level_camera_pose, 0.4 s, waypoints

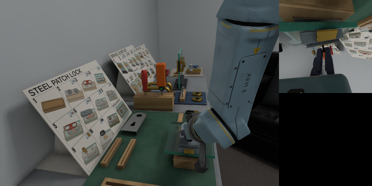R 113 319 509, -23 57 79, -97 -3 -26, 8. Base. Camera 403, -3 34 94, 100 8 0
R528580377477557579403497474008 B500500500

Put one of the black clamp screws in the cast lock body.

R528580378476548584404499474000
